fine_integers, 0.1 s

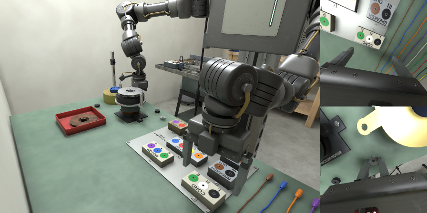R 327 -419 872, 0 0 -100, -38 -93 0, 25. L 640 154 959, 0 0 -100, 0 100 0, 110. Base. Camera 956 277 1253, -69 -60 -40, -67 74 3
32724,-41944,87201,-30830,6038,-25,2537,64013,15370,95946,-1,-31415,13,11000,0,0,0

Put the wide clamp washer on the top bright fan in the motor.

32665,-42026,87481,-30833,6042,-25,2138,64039,15327,95940,0,-31414,7,11000,-17,1,-3
